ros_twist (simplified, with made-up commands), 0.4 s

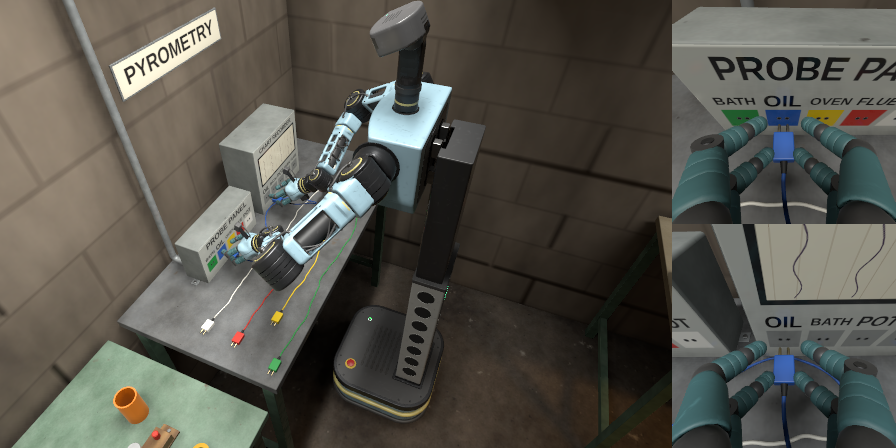R 515 -62 935, 82 1 -58, 0 -100 0, 33, tips 19 -25 131, 19 25 131, -19 18 130, -19 -18 131. L 519 241 935, 82 -1 -57, -1 -100 0, 33, tips 19 25 131, 19 -25 131, -19 -18 130, -19 18 130. Base. Camera -180 979 1988, 29 -65 -70, -92 -40 -1

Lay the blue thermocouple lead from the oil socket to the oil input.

right_twist: {linear: {x: 0.029, y: 0.001, z: 0.001}, angular: {x: 0.01, y: -0.02, z: 0.00}}
right_gripper: {position: 0.033}
right_thumb: {thumb_x: 0.000, thumb_y: 0.000, thumb_z: 0.000}
right_index: {index_x: 0.000, index_y: 0.000, index_z: 0.000}
right_middle: {middle_x: 0.000, middle_y: 0.000, middle_z: 0.000}
right_ring: {ring_x: 0.000, ring_y: 0.000, ring_z: 0.000}
left_twist: {linear: {x: 0.023, y: 0.002, z: 0.000}, angular: {x: 0.00, y: -0.01, z: 0.00}}
left_gripper: {position: 0.033}
left_thumb: {thumb_x: 0.000, thumb_y: 0.000, thumb_z: 0.000}
left_index: {index_x: 0.000, index_y: 0.000, index_z: 0.000}
left_middle: {middle_x: 0.000, middle_y: 0.000, middle_z: 0.000}
left_ring: {ring_x: 0.000, ring_y: 0.000, ring_z: 0.000}
cmd_vel: {linear: {x: 0.000, y: 0.000}, angular: {z: 0.000}}
